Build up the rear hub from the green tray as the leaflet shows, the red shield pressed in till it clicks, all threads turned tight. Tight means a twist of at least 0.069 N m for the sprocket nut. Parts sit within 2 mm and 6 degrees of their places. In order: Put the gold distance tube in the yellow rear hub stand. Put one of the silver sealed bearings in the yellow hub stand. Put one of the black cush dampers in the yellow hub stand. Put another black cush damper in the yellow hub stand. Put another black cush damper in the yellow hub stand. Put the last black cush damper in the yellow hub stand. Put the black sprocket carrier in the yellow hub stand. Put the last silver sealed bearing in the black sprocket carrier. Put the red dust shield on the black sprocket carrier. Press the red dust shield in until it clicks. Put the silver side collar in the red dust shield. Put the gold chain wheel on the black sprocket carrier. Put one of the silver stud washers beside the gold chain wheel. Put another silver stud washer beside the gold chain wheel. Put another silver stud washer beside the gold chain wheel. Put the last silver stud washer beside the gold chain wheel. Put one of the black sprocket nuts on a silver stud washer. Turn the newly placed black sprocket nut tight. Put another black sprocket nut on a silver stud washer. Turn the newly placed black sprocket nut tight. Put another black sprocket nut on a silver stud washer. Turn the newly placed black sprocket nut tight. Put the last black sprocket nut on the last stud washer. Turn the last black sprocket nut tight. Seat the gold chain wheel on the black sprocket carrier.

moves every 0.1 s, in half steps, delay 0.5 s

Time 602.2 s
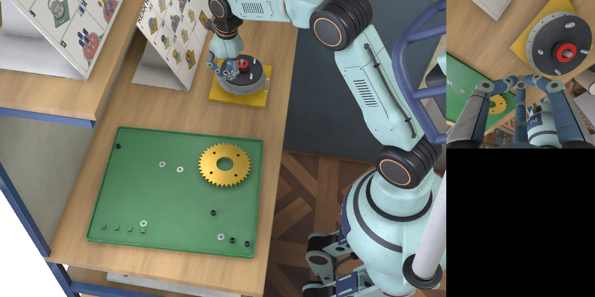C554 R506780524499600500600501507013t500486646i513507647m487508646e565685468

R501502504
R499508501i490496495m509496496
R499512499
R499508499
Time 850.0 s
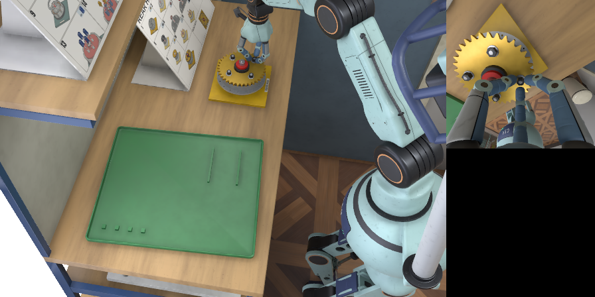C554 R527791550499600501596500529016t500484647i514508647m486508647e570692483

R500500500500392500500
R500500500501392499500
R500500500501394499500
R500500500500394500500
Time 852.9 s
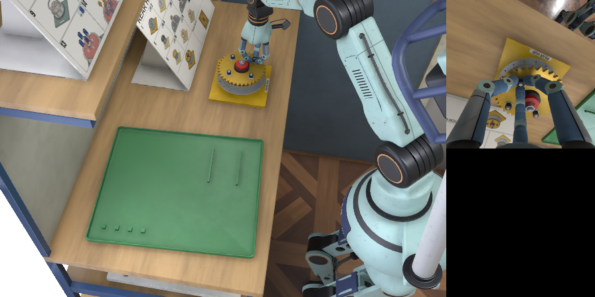C554 R527793550499600500471500404010t500487647i511507647m488506648e570692484

R500500500500606500500m511492493
R500500500500608500500
R500498500500606500500t500508496
R500498500500606500500
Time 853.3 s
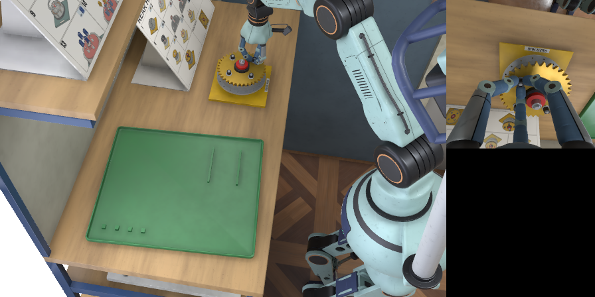C554 R527793550499600500440500420008t500488647i511506647m490506647e570692484

R501498501500606500500
R501500501499606501500t500507497i490497495m510493494
R500500500500606500500t500506497i490499495m508493495
R500500500500608500500t500507496i488499494m509492494
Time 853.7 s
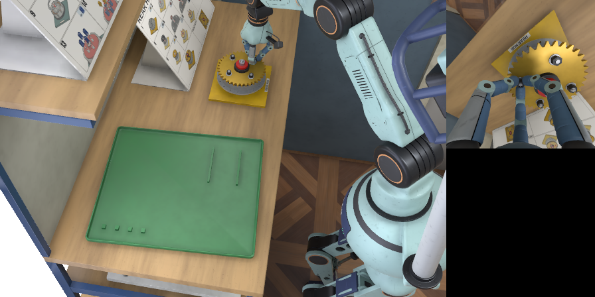C554 R527793550499600501401499488008t500488646i511506647m489506647e570692483

R500500500500610500500t500506497i490497495m508493495
R500498500500610500500t500508496i490496495m510494494
R500498500500606500500i489495494m511493493
R500498500500608500500t500509496m512493493
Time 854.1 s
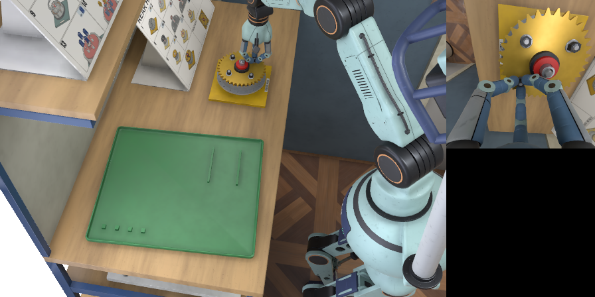C554 R527793550499600500423499563008t500488647i511505647m490506647e570692484

R500498500500606500500
R500498500500608500500
R500498500501606501500
R501498501501608501500
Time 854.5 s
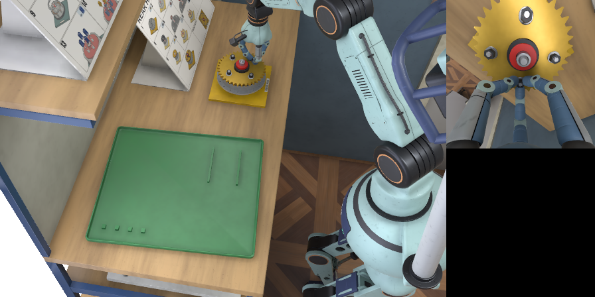C554 R527793550499600501495499600008t500488646i510506646m489505647e570692484

R500498500500606500500
R500498500500608500500
R500498500500608500500
R500498500500606500500
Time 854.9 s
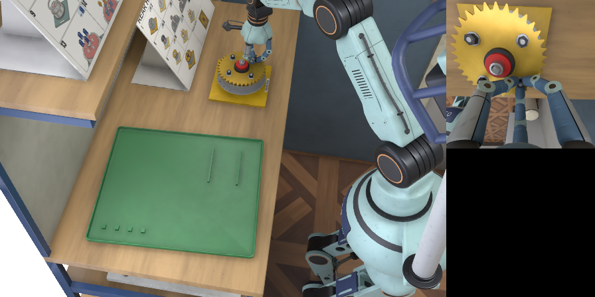C554 R527793550500600501569500573008t500488646i510506646m489505647e569692484

R500498500500608500500
R500498500500600500500
R500498500501560501500
R500498500501520501500
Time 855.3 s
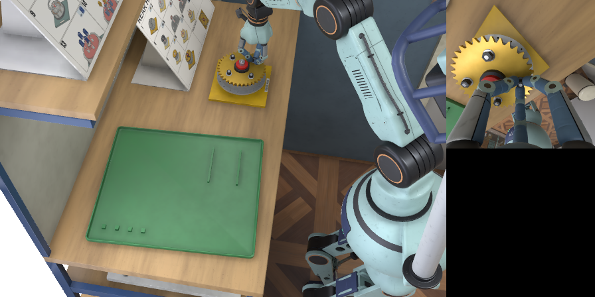C554 R527793550500600501600500499008t500488646i510506646m489505647e569692483

Rt500506497i492496496m509494495
hold
Rt500504498i494497497m506496496
R500494500500496500500t500502499i498499499m502498499
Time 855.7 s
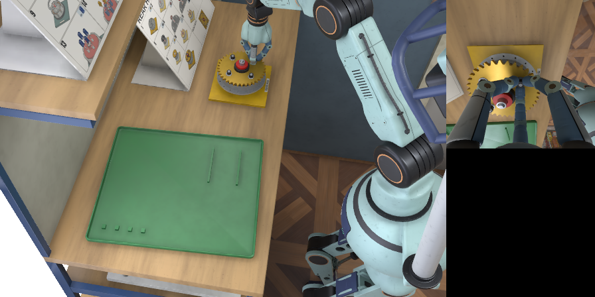C554 R527793550500600501573501432008t500488646i510506646m489506647e569692484

R500492500500490500500t500499500i501500500m499500500
R500490500500472500500t500497500i503501500m498501500
R500492500500450500500t500496500i503501500m498502500
R500498500500428500500t500497500
R500500500499410499500i501501500m498502500
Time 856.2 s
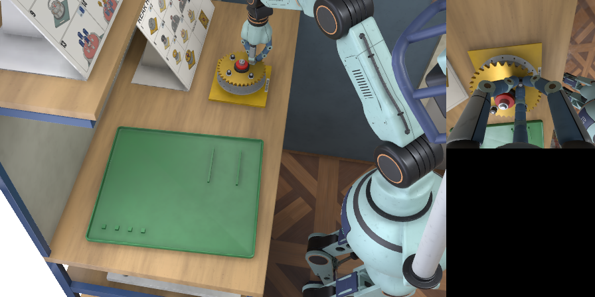C554 R527793550499600501570501429009t500488646i510507647m489506647e570692483

R500500500499404499500m499501499
R500500500500402500500
R501500499501402501500i501500500
R501500499500400500500
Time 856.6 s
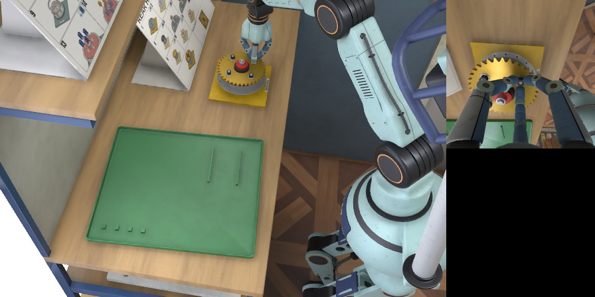C554 R527791550499600501584501446013t500485647i513507647m487507647e570692483

R500500500500398500500
R499502501500400500500
R500500500501402499500
R500500500501400499500
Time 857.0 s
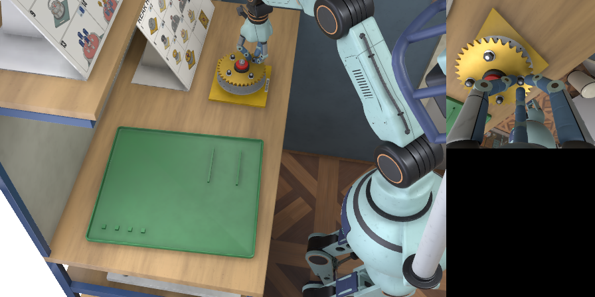C554 R527791550499600500599500514016t500484647i514508647m486508647e570692483

R500500500500400500500
R500500500500400500500
R500500500500400500500
R500500500500402500500
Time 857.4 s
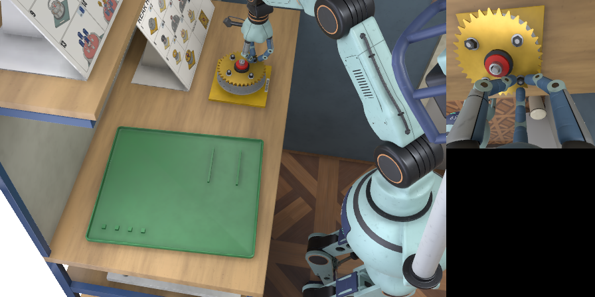C554 R527792550499600501562500578017t500484647i514508647m485508647e570692483

R500500500500402500500
R500500500500398500500
R500500500501400499500
R500500500501402499500
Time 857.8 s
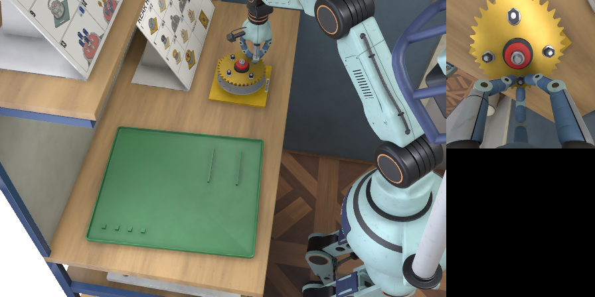C554 R527792550499600501490499599017t500484647i515508647m485508647e570692483

R500500500499402499500
R500500500499404499500
R500502500500428500500
R500504500500454500500
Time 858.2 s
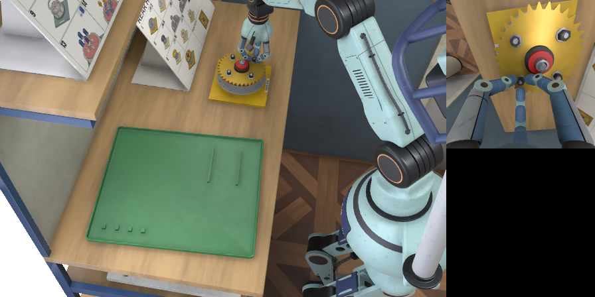C554 R527791550499600501424499565017t500484647i515508647m485508647e570692483

R500508500500476500500
R500510500
hold
hold
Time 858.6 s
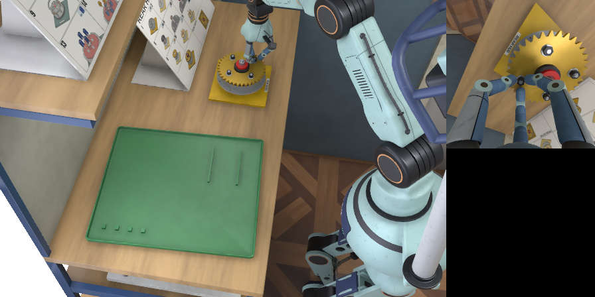C554 R527792550499600500400499497017t500484647i514508647m485508647e570692483

hold
R500500500500502500500t500505500i495497500m504498500
R500500500500506500500
R500500500500510500500t500505500m504498500
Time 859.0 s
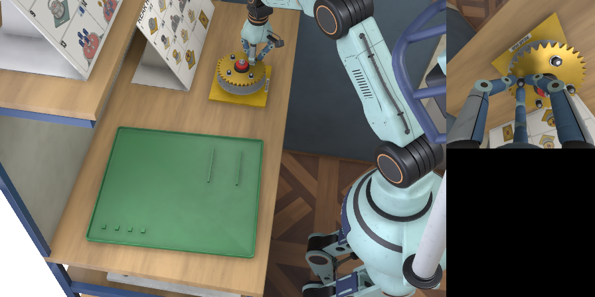C554 R527793550499600500403499474017t500484647i514508647m485508647e570692484

R500500500500518500500t500501500i499500500m505497500
R500500500500538500500t500505497i493496496m506497497
R500500500500558500500t500514492i482490488m516490489
R500502500500578500500t500518490i477487484m520488485
R500500500500594500500t500516491i478488485
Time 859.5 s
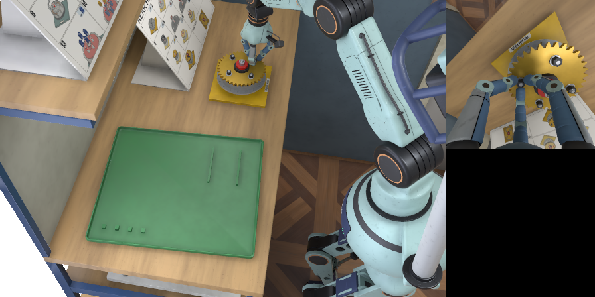C554 R527793550499600500403499477012t500487647i512507647m487507647e570692484

R500500500500600500500t500518489i475489483m521486484
R499500501500602500500t500520488i472491481m522483482
R499500501500602500500t500522486i468492478m524481479
R499500501501602499500t500520488i471494481m521482482
